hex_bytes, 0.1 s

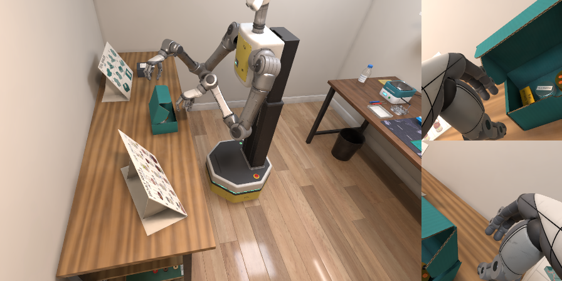R -321 790 1388, -10 92 -38, -75 -32 -58, 45, tips 14 20 134, 26 81 136, 7 81 135, -11 43 71. L -112 864 1172, -28 95 -16, 85 32 42, 46, tips 13 -19 134, 25 -82 136, 7 -82 136, -11 -43 71. Base. Camera 1022, 4 69 72, 100 -6 0

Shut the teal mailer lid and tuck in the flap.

80581181480080080090B80080080080080080080080080080080080079C6EA7E68237F483A8E7800800800800800800800800800800800800800800800
